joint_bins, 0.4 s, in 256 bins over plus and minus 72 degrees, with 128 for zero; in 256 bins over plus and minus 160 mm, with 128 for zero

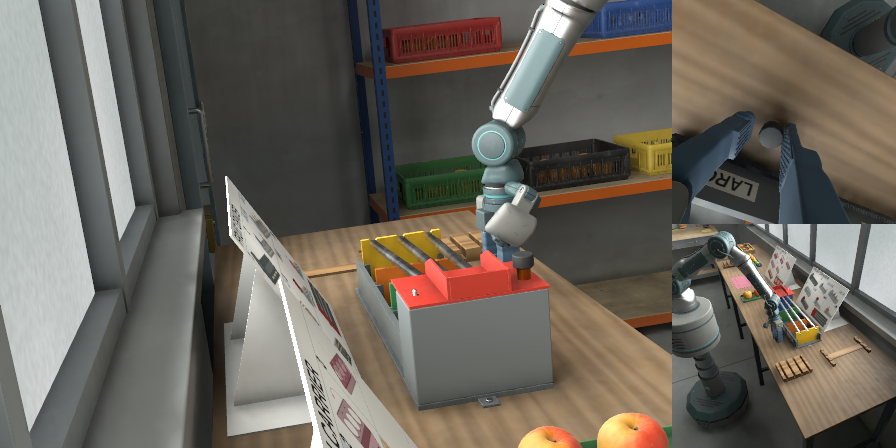R joints 90 53 95 0 32 -46, 26 -584 864, 0 0 -100, 71 71 0, 37. Torso joints 272. Base. Camera 1349 -153 1343, -84 -48 -24, -47 87 -11

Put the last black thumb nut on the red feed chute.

128 128 128 128 128 128 1 128 128 128 128
